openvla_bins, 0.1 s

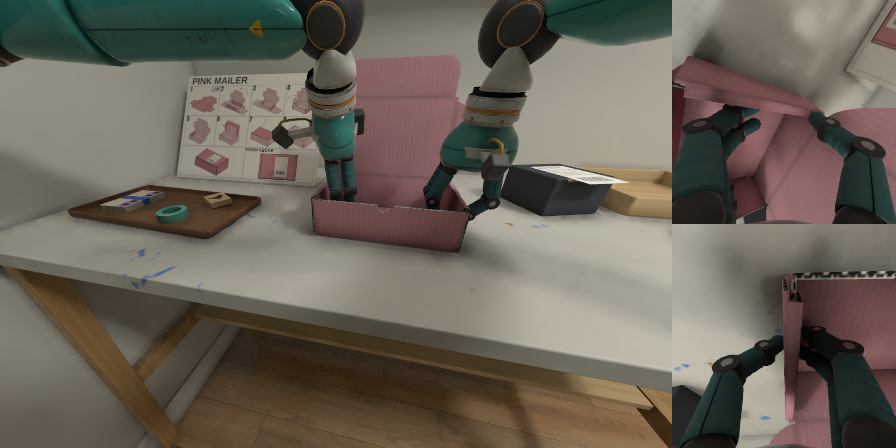R 191 -8 364, 2 81 59, -98 -10 17, 3, tips 0 -6 143, 12 14 145, -12 14 145. L 3 -73 407, 5 52 85, -18 -83 52, 53, tips 0 36 145, 12 -33 146, -12 -34 147. Base. Head 12 28. Camera 988, 0 -88 -47

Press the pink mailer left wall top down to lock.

128 128 128 128 128 128 0 128 128 128 128 128 128 128 128 128 129 128 128 128 125 127 103 128 128 128 128 128 128 128 128 128 128 128 128 128 128
